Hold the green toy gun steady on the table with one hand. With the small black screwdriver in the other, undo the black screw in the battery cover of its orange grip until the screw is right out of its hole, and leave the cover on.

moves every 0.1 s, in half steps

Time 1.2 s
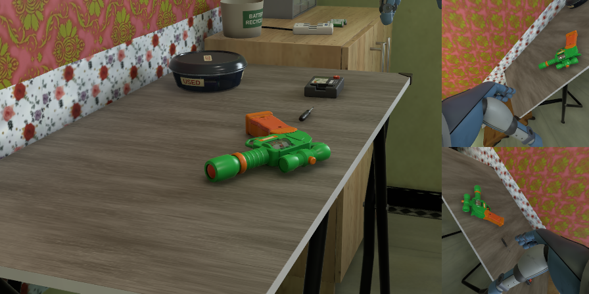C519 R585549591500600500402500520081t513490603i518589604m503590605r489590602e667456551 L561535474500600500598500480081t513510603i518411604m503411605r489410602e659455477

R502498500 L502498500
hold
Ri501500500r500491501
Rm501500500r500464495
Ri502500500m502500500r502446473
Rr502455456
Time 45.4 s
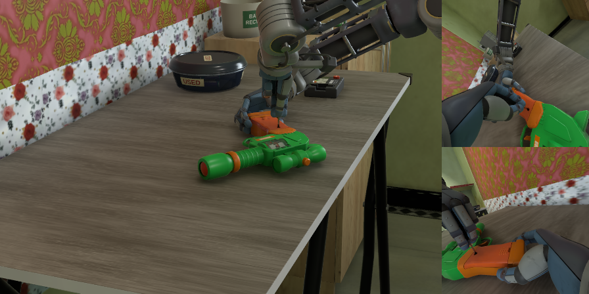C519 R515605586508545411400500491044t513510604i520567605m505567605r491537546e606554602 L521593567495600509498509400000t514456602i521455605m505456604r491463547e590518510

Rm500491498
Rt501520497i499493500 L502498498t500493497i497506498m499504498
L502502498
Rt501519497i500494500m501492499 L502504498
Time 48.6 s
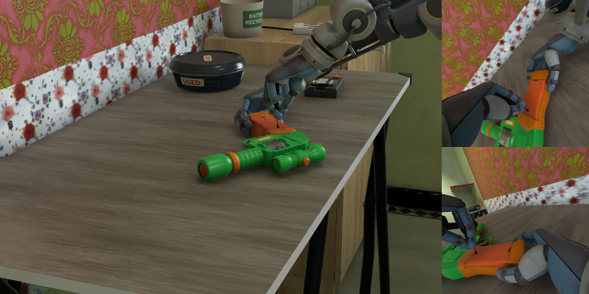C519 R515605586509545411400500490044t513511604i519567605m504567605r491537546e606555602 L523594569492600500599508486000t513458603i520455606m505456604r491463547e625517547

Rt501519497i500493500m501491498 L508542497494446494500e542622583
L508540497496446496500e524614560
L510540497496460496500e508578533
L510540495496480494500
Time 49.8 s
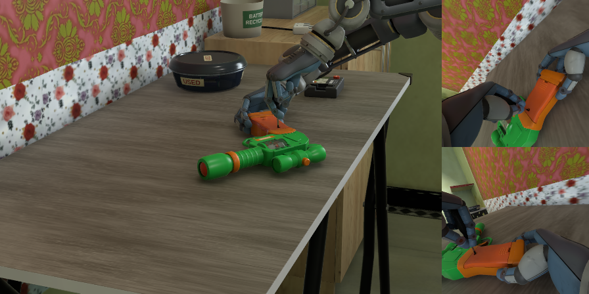C519 R515605586509545411400500491044t513510604i520567605m505567605r491537546e606555602 L523593569495600495598506518000t513458603i521454606m505456605r491463547e631535559

L502488498
L502486496500514500500t500496498i498505498m500503498
Rt501519497m500492499 L502490496500538500500
L502496494502556498500
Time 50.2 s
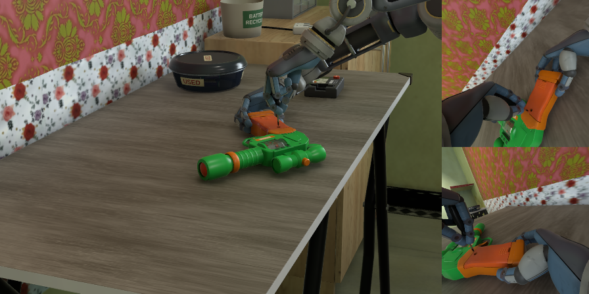C519 R515604586509545411400500491044t513510604i520567605m505567605r491537546e606554602 L523591569494600496600506499000t512458603i520455605m505455605r491463547e630528556

L502498494502564498500
L501498492500568500500t502494498m499504498e437406402
L502498494500570500500t502493498m499505498e426422387
Rt501518497i499494499 L502498496500570500500t502492497i499505498
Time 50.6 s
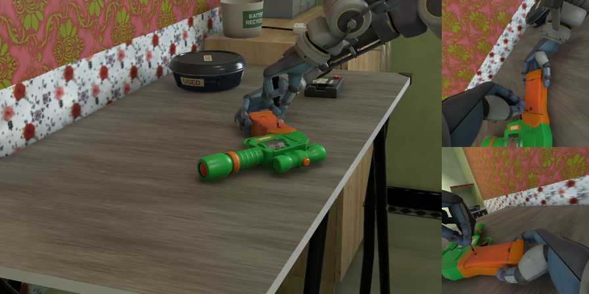C519 R515605586508545411400500491044t513510604i520567605m505567605r491537546e606554602 L523591568494600499587505451000t512458603i520455605m505456605r491463547e618508535

L500496496500574500500m500505497
L498496496502584500500e423500407
L498498496502590500500m500506497
R502498500 L498502496502586500500
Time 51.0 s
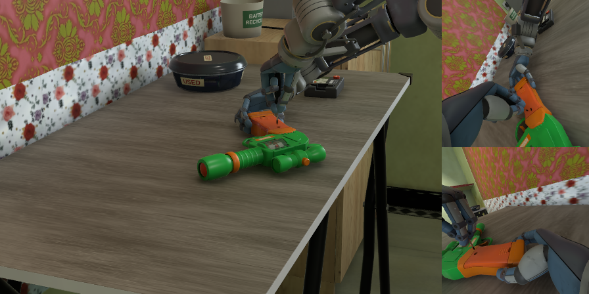C519 R515605586508545411400500491044t513510604i520567605m505567605r491537546e606554603 L522590567494600503542506409000t512458603i520455605m505455605r491463547e602506515

L498502496502576500500
L498502496500560498500
L500500498500544498500t501494498i499504499m500505497
L500500498500528500500t501496499i499503499m500504498
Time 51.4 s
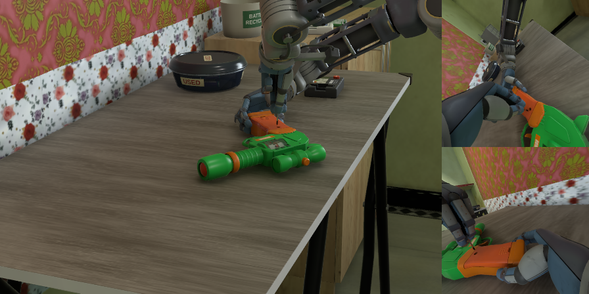C519 R515605586509545411400500491044t513510604i520567605m505567605r491537546e606554602 L522591567497600506502506400000t512458603i520455605m505456605r491463547e592516511

L502500498500514500500
L502500498
hold
R502498498 L500498500500500500500
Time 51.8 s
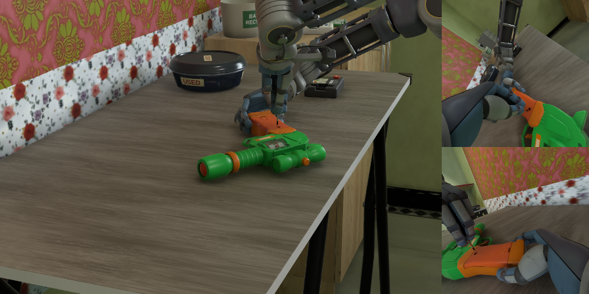C519 R515605586509545411400500491044t513510604i520567605m505567605r491537546e606554602 L522591567497600506498506400000t512459604i520455605m505456605r491463547e590518510

hold
hold
L502504502504500494500
L502508504507500489500m500505497
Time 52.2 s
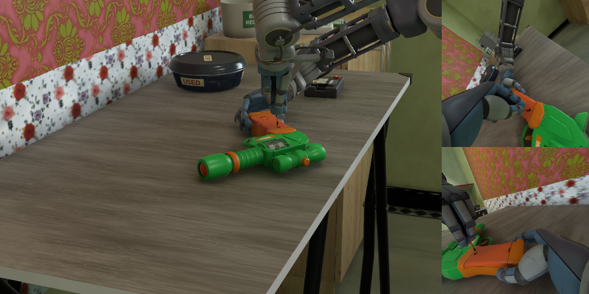C519 R515605586508545411400500491044t513510604i520567605m505567605r491537546e606554603 L521592567500600507498507400000t512459604i520455605m505456605r491463547e590519510

L502508502
L502504500502500498500
L504506500
L502506500
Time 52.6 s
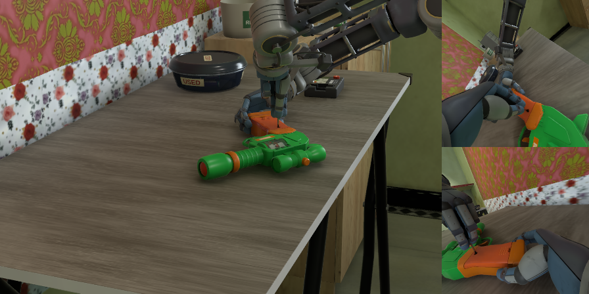C519 R515605586508545411400500491044t513510604i520567605m505567605r491537546e606554603 L522593568502600509498509400000t512459604i520455605m505456605r491463547e588521510

L502506498t502494498
Lt502493497i499504498
Lt502492496i499505498m500506497
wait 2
Rt502519497i500494500 L504512498500500498500t501492497
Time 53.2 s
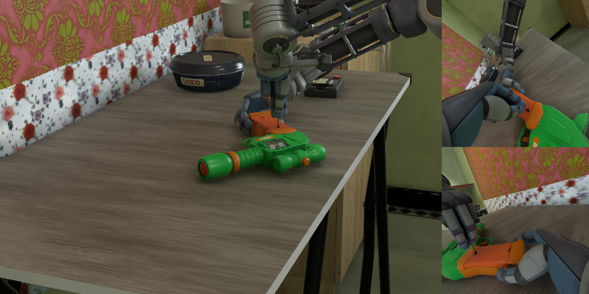C519 R515605586508545411400500491044t513510604i520567605m505567605r491537546e606554603 L521593568502600509498509400000t513458603i521455605m506456605r491463547e588521510

L504518498i498504499
L506526496
L506534494498498498500
L508538493498480496500i498506498m499504498
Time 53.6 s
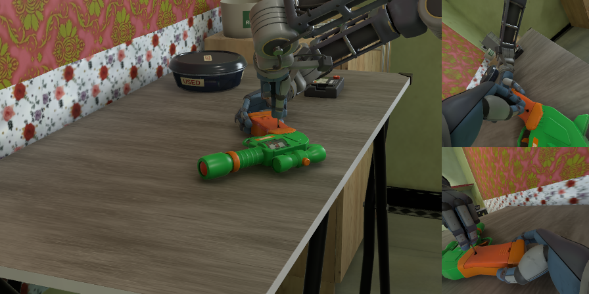C519 R515605586508545411400500491044t513510604i520567605m505567605r491537546e606554603 L522593568502599511499511401000t512459603i520455606m506457604r491463547e588521509

L510542493496458496500e521474511
L512542493496448496500e529468516
L512542495496448496500
L510542495496448496500
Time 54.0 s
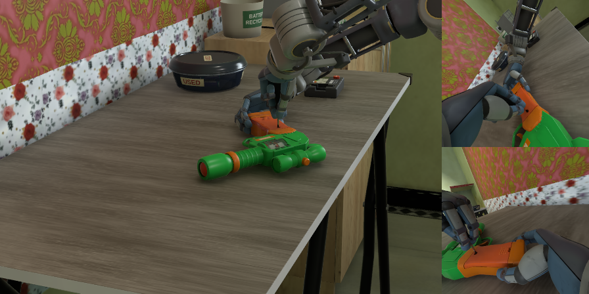C519 R515605586508545411400500491044t513510604i520567605m505567605r491537546e606555602 L522593568499599512533512406000t512459603i520456605m505457604r491463547e595512510

L510542495494448496500
Rt502518497 L510542495494446496500
L510542495496446496500
L510542495496446496500
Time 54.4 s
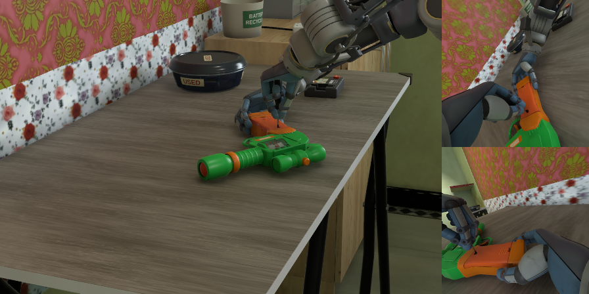C519 R515605586509545411400500491044t513510604i520567605m505567605r491537546e606555602 L523593568495599511566512426000t512459604i520456605m505457604r491463547e602505514

L510544495496446494500
L508544497496448494500
L508546497496448494500
L510546495496446494500
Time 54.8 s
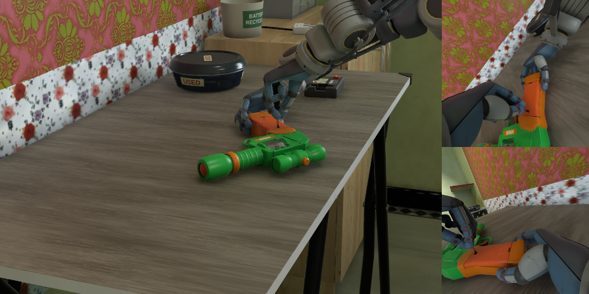C519 R515605586509545411400500491044t513510604i520567605m505567605r491537546e606555602 L523593569492599509590511457000t512459604i520456605m505457604r491463547e612505527

L510546497496446494500
L508546497494446494500
L508544497494446494500
L508544499496448496500
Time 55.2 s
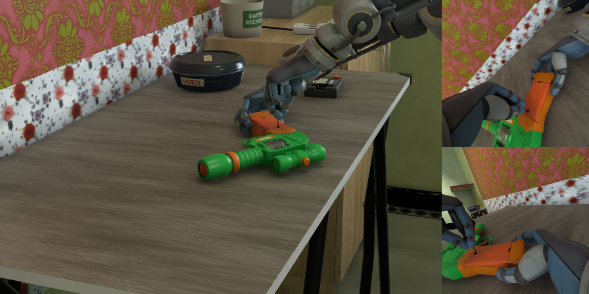C519 R515605586509545411400500491044t513510604i520567605m505567605r491537546e606555602 L523593569490599505599511495000t513459604i520456605m505457604r491463547e629522552

L508544499498450496500
L508542497498468494500
L508542495496488494500
hold
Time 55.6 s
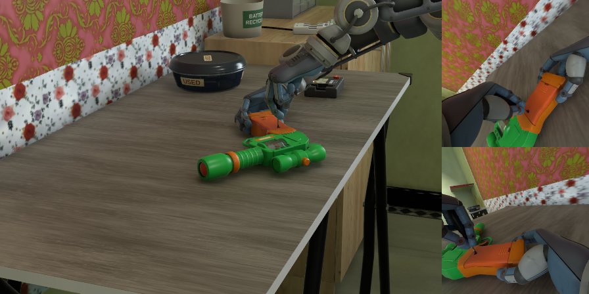C519 R515605586509545411400500491044t513510604i520567605m505567605r491537546e606555602 L523593570488599503598511518000t513459604i520456605m505457604r491463547e633534560

L506542494498498494500
L506540494
L506530496
L504516496
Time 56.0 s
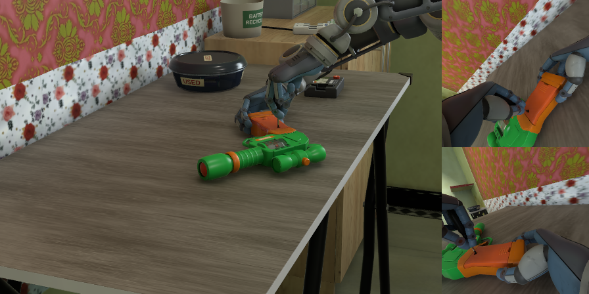C519 R515605586509545411400500491044t513510604i520567605m505567605r491537546e606555602 L523593570489599502598510518000t513459604i520456605m505457604r491463547e633534560

L500506498
R502496500 L500498498
L502492498
L502486498500504500500
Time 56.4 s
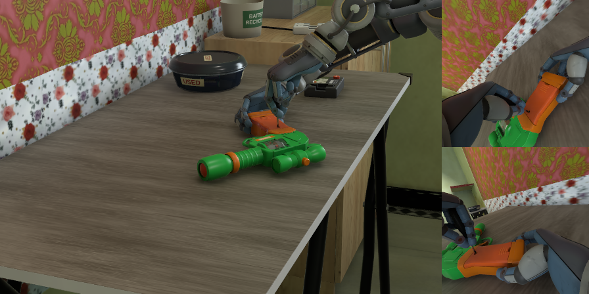C519 R515605586509545411400500490044t513510604i520567605m505567605r491537546e606554602 L523592570491600501598509518000t512459604i520455606m505456605r491463547e633534559

L502486498500524500500t502495498i499504498m500503498
L502492496502544500500
L502498494502556500500
L502500494500562500500t502494498e437402404
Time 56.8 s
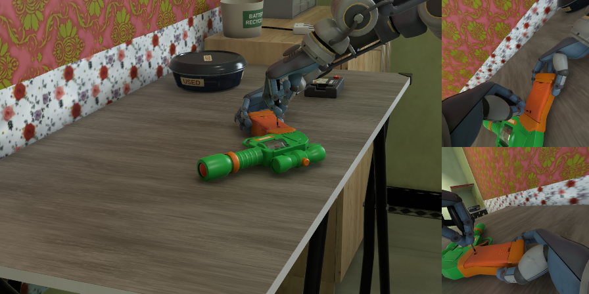C519 R515604586509545411400500491044t513510604i520567605m505567605r491537546e606554602 L523591569492600505598508484000t512459604i520456605m505456605r491463547e628519549

R500498498 L502498494500566500500
L502496496500568500500t502493497m500504498
L500494496500570500500t502492497m500505498e425468399
L500496498500576500500t502491497i499505499
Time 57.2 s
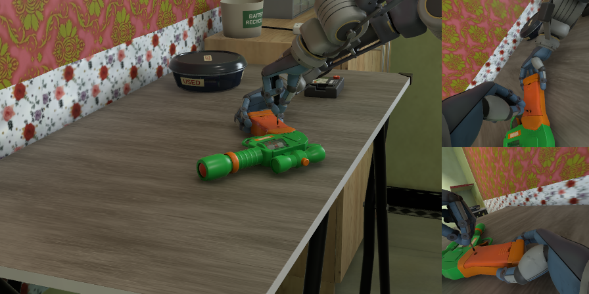C519 R515604586509545411400500491044t513510604i520567605m505567605r491537546e606554602 L523591568495600508578508438000t512459603i520455605m505456605r491463547e611505526

L500498498500586500500
R502500500 L498500496502590500500i498505498m500505497
L498502496502584500500i498506497
L498504496500572500500e445560486
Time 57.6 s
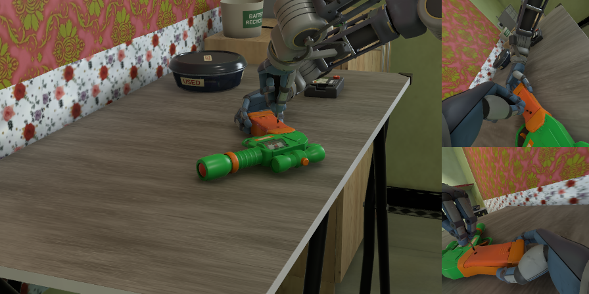C519 R515605586509545411400500491044t514510604i520567605m505567605r491537546e606555602 L522590568500600510526509404000t512459604i520455605m505456605r491463547e597511514

L500502496500558500500t502494498i499504499m500504498
L502500496500542498500
Rt500517497 L502500498500524498500
R502498498 L500500500500510500500
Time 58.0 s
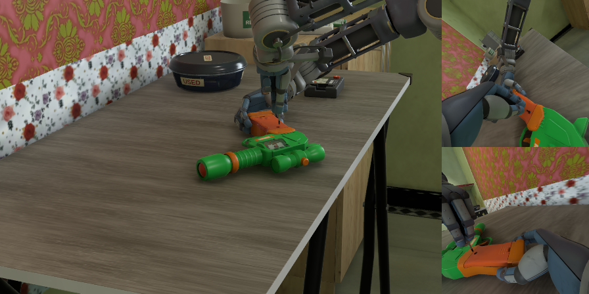C519 R515605586509545411400500491044t514510604i520567605m505567605r491537546e606554602 L522591567504600509500509400000t512459604i521455606m505456605r491463547e590520513

L500500500500504500500
hold
hold
hold
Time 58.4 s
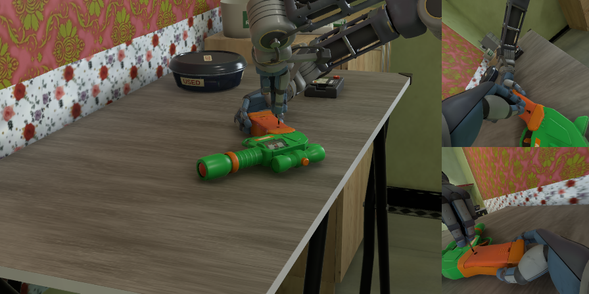C519 R515605586508545411400500491044t513510604i520567605m505567605r491537546e606554602 L522591568504600509498509400000t512459604i520455606m505456605r491463547e589522513

L502502500502500502500
L500506500
L500508500
L502506500
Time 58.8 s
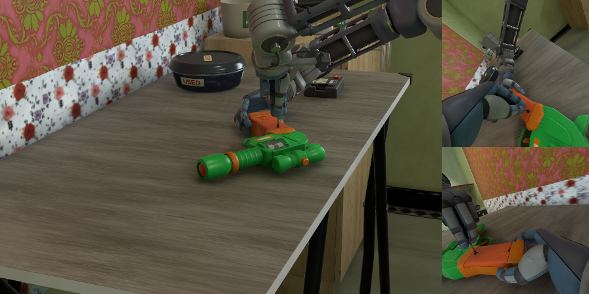C519 R515605586508545411400500491044t513510604i520567605m505567605r491537546e606554602 L521593568503599510498510401000t512459604i520455606m505456605r491463547e589522513

L502506498
L502506498
L502506498
Lt503492497i498506498m500505498
Lt503491496m500505497
Lt503490496i498506497m500506497
Li498507497
L502512498t502491496
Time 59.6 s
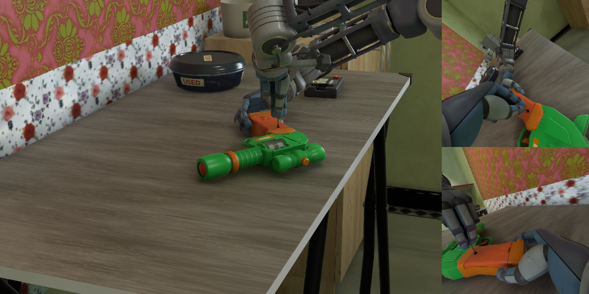C519 R515605586508545411400500491044t513510604i520567605m505567605r491537546e606555602 L521593568503599510498510401000t512459604i520455605m506456605r491463547e589522513

L504518496i498506498m499506497
L506526494
L506534494498496500500
L506538494496478498500m499505498
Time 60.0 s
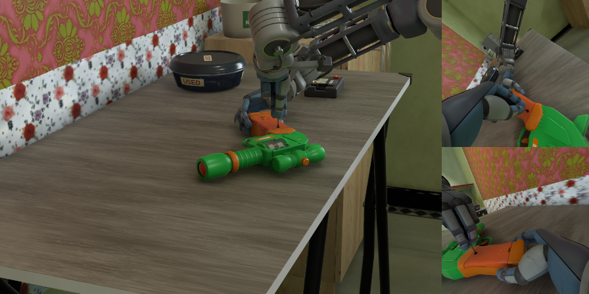C519 R515605586508545411400500491044t513510604i520567605m505567605r491537546e606555602 L522593568502599511499511401000t512459603i520455606m505456605r491463547e589521512

L508542493496458496500
L510542493496448496500t501491497e529470516
Rt502516498i499495500 L510542495496446498500
L510542495496448498500
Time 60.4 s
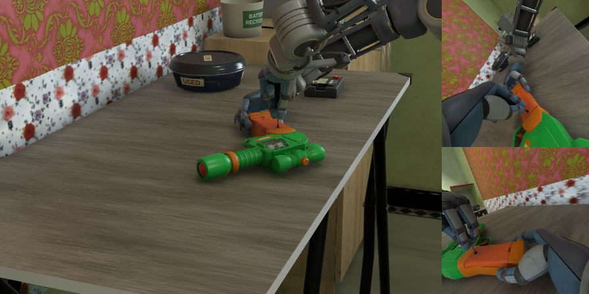C519 R515605586508545411400500491044t513510604i520567605m505567605r491537546e606555602 L522593568498599512533512406000t512459604i520456605m504457605r491463547e596512514

L510542493496448496500
L508542495494446496500
Rt501518497i499493499m500492498 L508542495494446496500
L508542495496446496500
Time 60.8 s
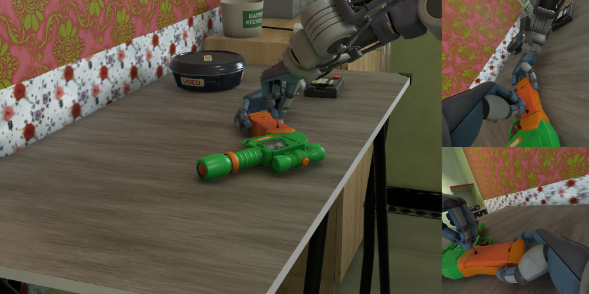C519 R515605586509545411400500491044t513510604i520567605m505567605r491537546e606555602 L523593568494599511566512426000t512459604i520455606m504457605r491463547e604506517

L508542495496446496500
R502496500 L508544495496446494500
Rt501520497i500492500m500490498 L508544495496446494500
L508546495494446494500
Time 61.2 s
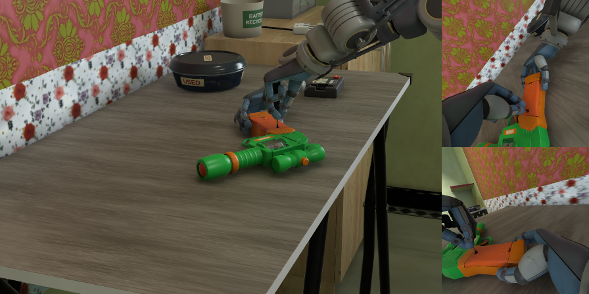C519 R515605586509545411400500490044t513511604i520567605m505568605r491537546e606555602 L523593569491599509590512457000t512459604i520455606m504457605r491463547e613505529

L508546495494446494500
L508546497496448494500
L508544497496448496500
Rt502518497i499492499m500491498 L508544497496446496500
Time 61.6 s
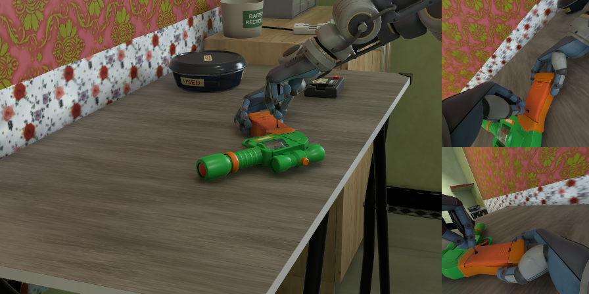C519 R515605586509545411400500490044t513511604i520567606m505567605r491537546e606555602 L523593569489599505599512494000t513459604i520455606m504457605r491463547e629522552

L508542497496448494500
L506542496496466494500
hold
hold
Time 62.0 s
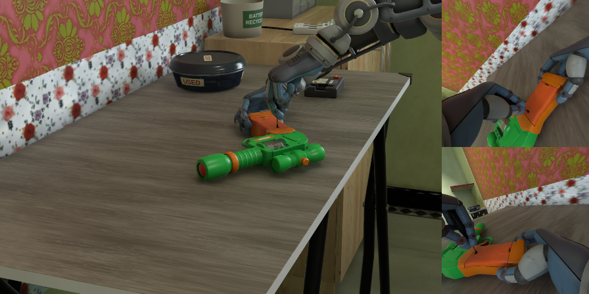C519 R515605586509545411400500490044t513511604i520567605m505568605r491537546e606555602 L523593570488599502598512518000t513459604i520456606m504457605r491463547e634536560

hold
L506528494
L504516496
L500506498
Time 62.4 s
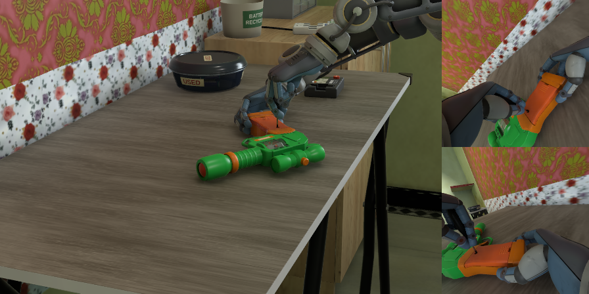C519 R515605586509545411400500490044t513511604i520567605m505567605r491537546e606555602 L523593570489599501598511518000t513459604i520455606m504457605r491463547e634536560

L500498498
L502492498
Rt501519497 L502488498500504500500
L502486498500524500500t501494498i499505498m501502498
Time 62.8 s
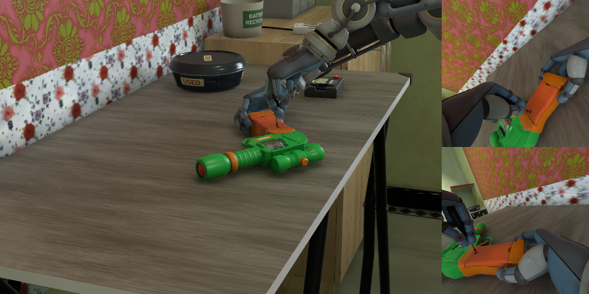C519 R515605586509545411400500490044t513511604i520567605m505567605r491537546e606555602 L523592570490599501598510515000t512459604i520455606m504457605r491463547e633534559

L502492496500546500500
L500496494502558500500m501503498
L502500494500562500500t501493497i498506498m500505498
R502498498 L502498494500564500500e424414387
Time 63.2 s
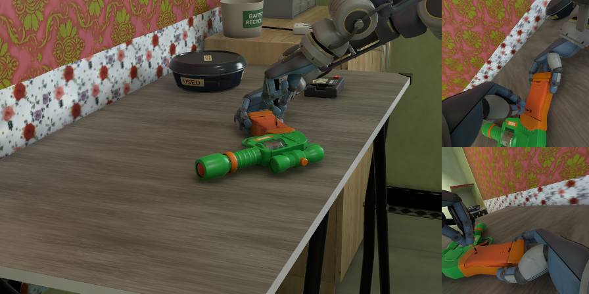C519 R515605586509545411400500491044t513511604i520567605m505567605r491537546e606554602 L523591569492600505596509472000t513459604i521455606m505456605r491463547e624514544

L502496496500566500500t501491497i498507498
L502496498500568500500t501490496m500506497
L500496498500574500500
L500498498500584500500t501489496i497508497e431516439
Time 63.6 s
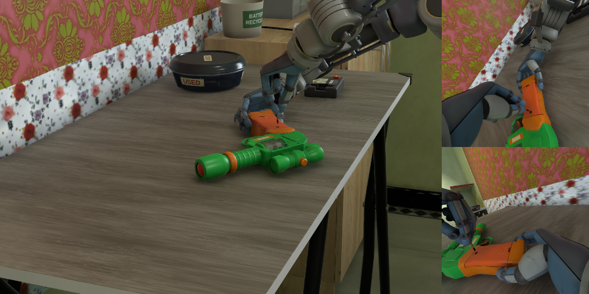C519 R515604586508545411400500491044t513511604i520567605m505567605r491537546e606554603 L522590568495600508568509427000t514459604i521454606m506457605r491463547e608505522

L498500496502588500500i497509497
R502500500 L498502496502584498500
L500502496500574498500
L500502498500560500500t500491497i498508498m499505498
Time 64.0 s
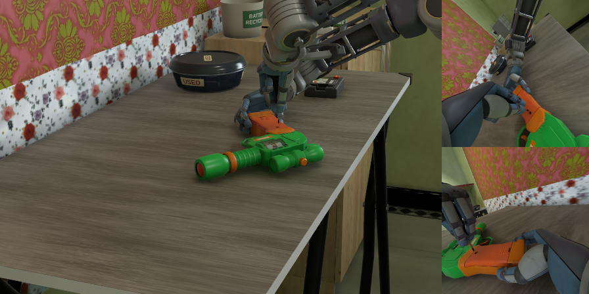C519 R515605586509545411400500491044t513511604i520567605m505567605r491537546e606554602 L522590568501600510515510402000t514459604i521454606m506457605r491463547e595514514

L500502496500544500500t500492497
L502500498500526500500
L502498500500512500500m500504498
Lt501491497
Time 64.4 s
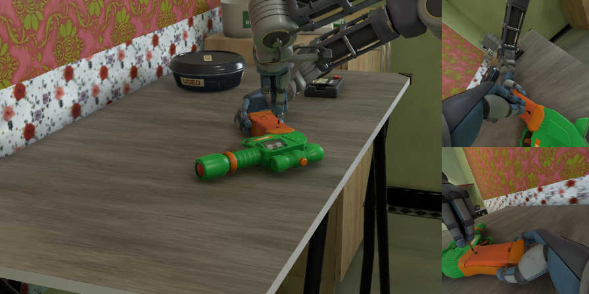C519 R515605586509545411400500491044t513511604i520567605m505567605r491537546e606554602 L522591568503600509498509400000t513460605i522454607m505457605r491463547e590521513

R502498498
Rt500519497
Lt501490497i497509497
L502500500t502490496
L500504500502500500500t502489496i497509496
L498508500504500502500
